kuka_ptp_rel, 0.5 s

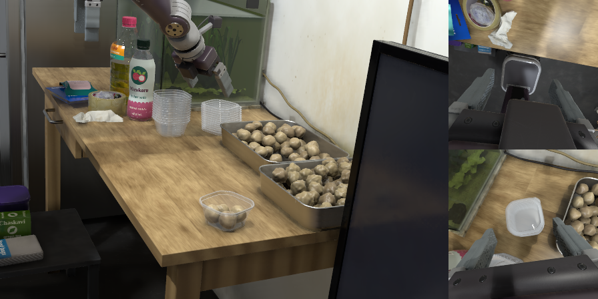R joints -9 70 -6 63 46 20 120, 730 -28 123, 58 34 -74, 50 -86 0, 94. L joints -21 20 14 91 0 55 21, 448 41 233, 0 0 -100, 0 -100 0, 94. Torso joints 652. Camera 138 -1291 454, 43 84 -33, 90 -43 9

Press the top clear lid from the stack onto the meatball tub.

R: PTP_REL {A1 -0.88, A2 12.16, A3 -2.67, A4 -15.20, A5 -1.21, A6 1.03, A7 2.95}
